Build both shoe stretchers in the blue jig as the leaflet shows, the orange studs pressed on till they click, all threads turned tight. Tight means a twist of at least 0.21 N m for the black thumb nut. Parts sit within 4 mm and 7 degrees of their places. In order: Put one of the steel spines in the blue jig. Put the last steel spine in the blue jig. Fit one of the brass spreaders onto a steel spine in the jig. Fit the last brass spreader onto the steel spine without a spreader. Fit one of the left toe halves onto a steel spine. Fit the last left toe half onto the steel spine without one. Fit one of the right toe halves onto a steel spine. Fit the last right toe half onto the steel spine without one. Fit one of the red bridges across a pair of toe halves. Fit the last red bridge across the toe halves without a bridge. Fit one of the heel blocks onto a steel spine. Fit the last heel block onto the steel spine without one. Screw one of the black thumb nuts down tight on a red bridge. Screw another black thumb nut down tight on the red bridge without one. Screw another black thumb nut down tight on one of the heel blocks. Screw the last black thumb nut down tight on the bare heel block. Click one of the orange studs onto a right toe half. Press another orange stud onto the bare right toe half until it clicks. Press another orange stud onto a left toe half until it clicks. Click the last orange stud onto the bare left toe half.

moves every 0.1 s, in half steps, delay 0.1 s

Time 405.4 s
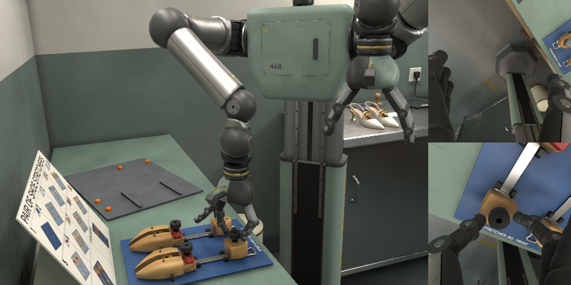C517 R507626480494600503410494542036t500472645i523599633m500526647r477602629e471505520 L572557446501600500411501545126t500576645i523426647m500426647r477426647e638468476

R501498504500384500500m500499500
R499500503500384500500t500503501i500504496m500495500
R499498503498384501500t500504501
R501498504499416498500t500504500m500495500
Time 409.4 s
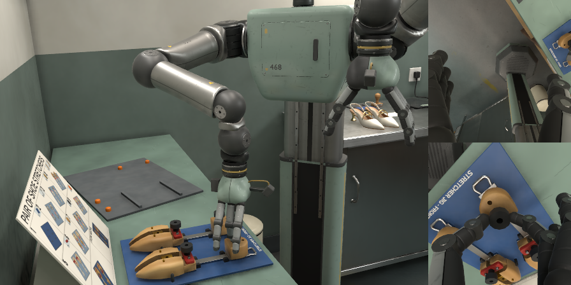C517 R507627480498600494474494404025t500477645i523579645m500521647r477578645e456531530 L572557446501600500411501545126t500576645i523426647m500426647r477426647e638468476

R498498504500400500500t500499500e494478502
R498498501500386500500m500500499
R501498502500382500500t500496500m500503500e501468494
R499498503500382500500t500494500i500511494m500506500r500511494
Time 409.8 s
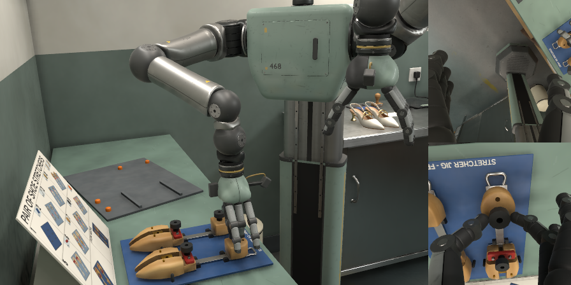C517 R507627480503600495552494415028t500476645i523579645m500522646r477578645e455525530 L572557446501600500411501545126t500576645i523426647m500426647r477426647e638468476

R499498503498384501500t500494500i500514492r500517491
R498498501498384501500t500497500i500515491m500503500r500515492
R499498503500384500500t500499500i500513491r500513492e518468483
R501498502500384500500t500501500i500511491r500510492
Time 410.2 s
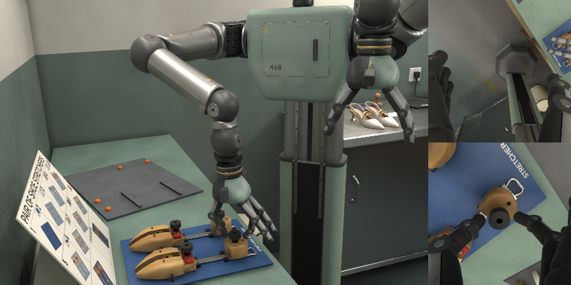C517 R507627480506600499599494486038t500471645i523594636m500527647r477594636e457519528 L572557446501600500411501545126t500576645i523426647m500426647r477426647e638468476

R501498502500384500500i500508493
R499498503500382500500e528466481
R498498501500382500500i500503498
R498498501498382501500r500501499
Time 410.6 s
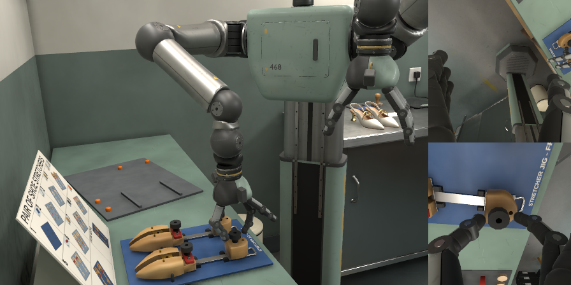C517 R507626480505600505574494567037t500472645i523602629m500527647r477602630e463512524 L572557446501600500411501545126t500576645i523426647m500426647r477426647e638468476

R499498503498384501500r500501499
R499498503500384500500e529482485
R499498503500384500500e518498490
R499500503500384500500
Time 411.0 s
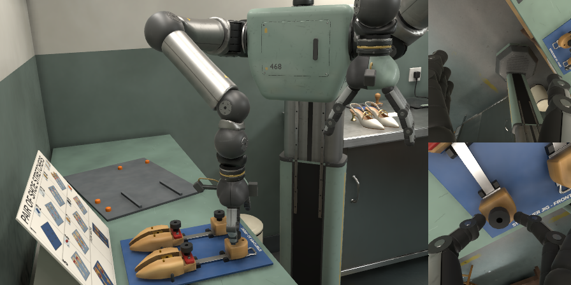C517 R507626480500600506495494600037t500472645i523603629m500527647r477602629e469508521 L572557446501600500411501545126t500576645i523426647m500426647r477426647e638468476

R501500504500384500500e514498493
R501496502498382501500
R499498503498382501500e509496496
R499498503500382500500e500500500
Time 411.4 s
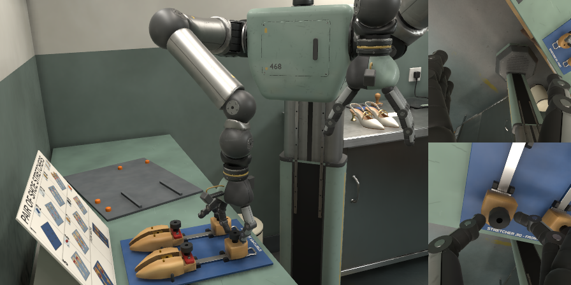C517 R507626480495600504420494560037t500472645i523603629m500527647r477603629e472505520 L572557446501600500411501545126t500576645i523426647m500426647r477426647e638468476

R499500506500382500500e498498501
R499498503500384500500e497496502
R499498503500384500500t500503500m500497500
R499498503500384500500t500505500m500495500
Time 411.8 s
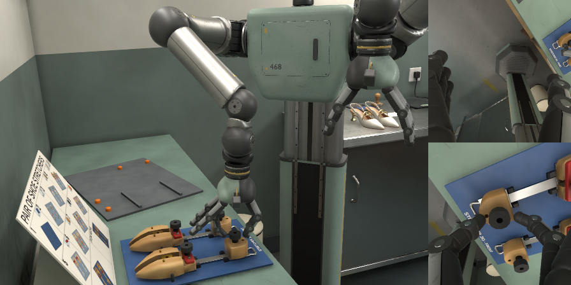C517 R507627480494600499403494477037t500472645i523603629m500527647r477603629e471504520 L572557446501600500411501545126t500576645i523426647m500426647r477426647e638468476

R499498503498400501500
R499498503500446500500t500505500m500495500
R499498503499482498500t500505500m500495500
Rt500499500m500495500
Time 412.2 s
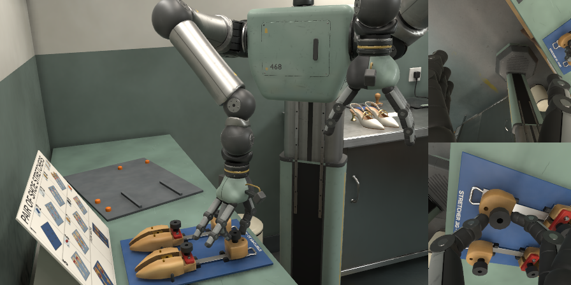C517 R507626480495600496424494435027t500477645i523603629m500522647r477603629e473500520 L573557446501600500411500545126t500576645i523426647m500426647r477426647e638468476

Rt500503499m500495498
Rt500511496i500498502m500484494r500496504
Rt500520493i500494505m500474488r500494505
R499498503500520500500t500528487i500492506m500462479r500494505
